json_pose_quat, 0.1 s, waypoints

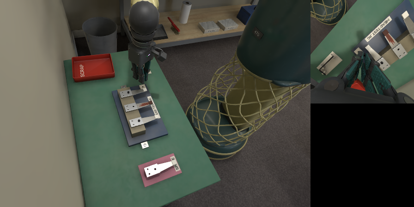R 745 62 96, 0 1 -100, 83 56 1, 7. Camera 891 522 605, -26 -52 -81, -95 30 11
{"arm": {"position": [0.745, 0.062, 0.096], "rotation": [0.001, 0.471, 0.882, 0.004], "gripper": 0.007}}

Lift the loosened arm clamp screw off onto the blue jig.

{"arm": {"position": [0.740, 0.051, 0.084], "rotation": [-0.004, 0.545, 0.838, 0.001], "gripper": 0.006}}
